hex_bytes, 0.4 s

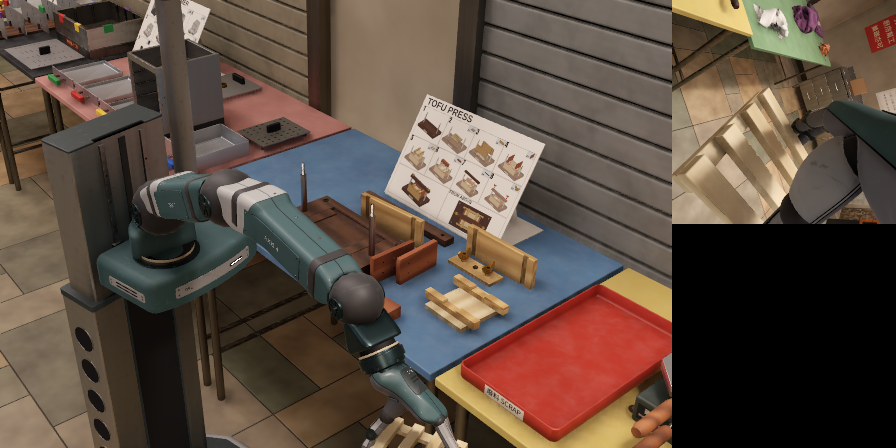R 97 873 833, -16 93 -32, 87 -2 -49, 96, tips 15 -17 120, 21 111 121, 4 110 123. Base. Camera 1965, 0 51 86, 100 1 0

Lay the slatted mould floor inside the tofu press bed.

80B80A7F780080080000080080080080080080080080080079F8056B4
